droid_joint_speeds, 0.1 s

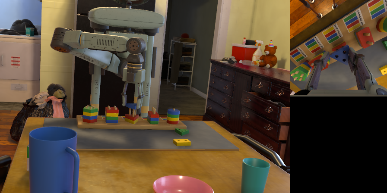R joints 73 109 -72 133 -64 89 -90, 549 -6 111, 0 0 -100, 46 89 0, 54. Torso joints 560. Base. Camera 2036 -239 451, -96 19 -20, 17 98 8

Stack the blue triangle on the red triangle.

[-0.01, -0.06, -0.16, 0.08, -0.16, -0.09, 0.03, 0.62, 0.000, 0.000, 0.000, 0.00]
